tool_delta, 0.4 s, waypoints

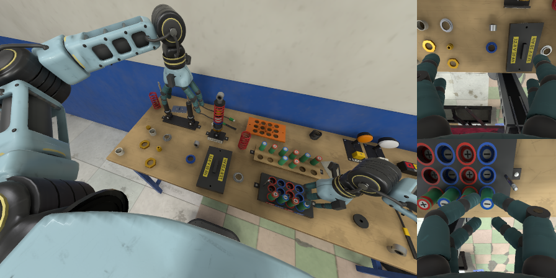R 377 530 116, 0 100 0, 94 0 -33, 14, tips 19 -15 131, 19 15 131, -19 15 131, -19 -15 131. L -93 330 398, 0 100 0, 95 0 -32, 112, tips 19 66 131, 19 -66 131, -19 -66 131, -19 66 131. Base. Camera 1447, 0 81 58, 100 0 0

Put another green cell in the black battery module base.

R663472494500500500501t500500500i500501500m500500500r500500500 L501500500 B500500500
